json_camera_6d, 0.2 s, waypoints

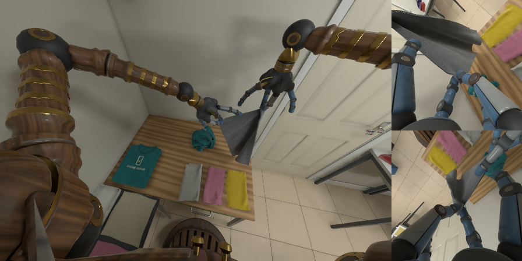R 331 -114 625, 3 65 76, 25 -74 62, 0, tips 0 -4 178, 115 0 177, 5 14 184, -116 0 177. L 140 -60 743, 67 37 64, -10 90 -42, 0, tips 0 12 182, 116 0 177, -1 -6 182, -116 0 177. Base. Head 11 49. Camera 1773, 0 -65 -76
{"right": {"position": [0.331, -0.114, 0.625], "rotation": [-0.969, -0.165, 0.184, 0.245, -0.742, 0.624], "gripper": 0.000, "thumb": [0.000, -0.004, 0.178], "index": [0.115, 0.000, 0.177], "middle": [0.005, 0.014, 0.184], "ring": [-0.116, 0.000, 0.177]}, "left": {"position": [0.140, -0.060, 0.743], "rotation": [0.735, -0.214, -0.644, -0.104, 0.903, -0.418], "gripper": 0.000, "thumb": [0.000, 0.012, 0.182], "index": [0.116, 0.000, 0.177], "middle": [-0.001, -0.006, 0.182], "ring": [-0.116, 0.000, 0.177]}, "base": [0.000, 0.000, 0.000], "head": [0.184, 0.855]}

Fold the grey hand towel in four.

{"right": {"position": [0.343, -0.106, 0.624], "rotation": [-0.961, -0.188, 0.203, 0.275, -0.735, 0.620], "gripper": 0.000, "thumb": [0.000, 0.008, 0.172], "index": [0.116, 0.000, 0.177], "middle": [0.000, -0.015, 0.167], "ring": [-0.116, 0.000, 0.176]}, "left": {"position": [0.144, -0.064, 0.730], "rotation": [0.796, -0.116, -0.594, -0.178, 0.893, -0.413], "gripper": 0.000, "thumb": [0.000, -0.009, 0.170], "index": [0.116, 0.000, 0.177], "middle": [0.000, 0.018, 0.168], "ring": [-0.116, 0.000, 0.177]}, "base": [0.000, 0.000, 0.000], "head": [0.184, 0.855]}
